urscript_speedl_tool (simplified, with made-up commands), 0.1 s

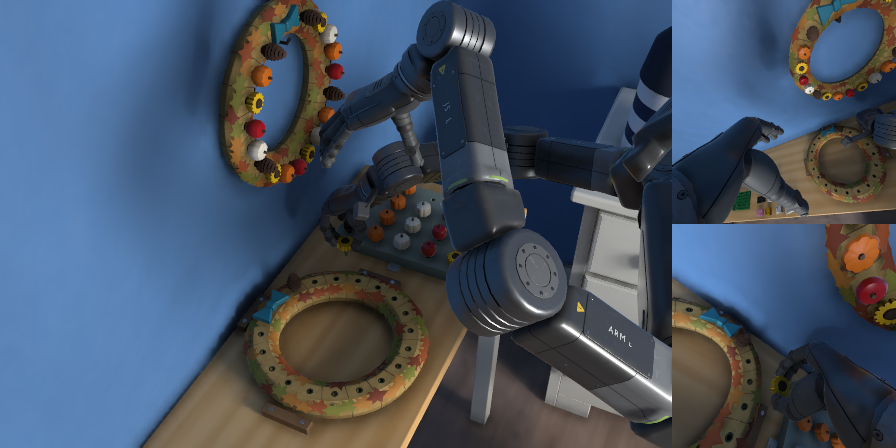R -34 1023 1110, 1 100 -1, -88 1 47, 25, tips 15 26 124, 24 65 125, 6 67 125, -10 42 56, -22 42 51. L 20 657 886, 0 100 0, 97 0 -23, 96, tips 15 12 123, 21 -106 124, 4 -106 125, -13 -107 122, -28 -104 102. Base. Camera 1139, -3 66 75, 100 5 0

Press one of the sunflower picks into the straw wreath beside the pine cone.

right: speedl(in_tool([0.162, 0.090, 0.044, 0.01, 0.00, 0.25]), a=5)
right: rq_move(228)
right: set_thumb([0.000, 0.000, 0.000])
right: set_index([0.000, 0.000, 0.000])
right: set_middle([0.000, 0.000, 0.000])
right: set_ring([0.000, 0.000, 0.000])
right: set_little([0.000, 0.000, 0.000])
left: speedl(in_tool([0.000, 0.000, 0.000, 0.00, 0.00, 0.00]), a=5)
left: rq_move(0)
left: set_thumb([0.000, 0.000, 0.000])
left: set_index([0.000, 0.000, 0.000])
left: set_middle([0.000, 0.000, 0.000])
left: set_ring([0.000, 0.000, 0.000])
left: set_little([0.000, 0.000, 0.000])
set_base([0.000, 0.000, 0.00])
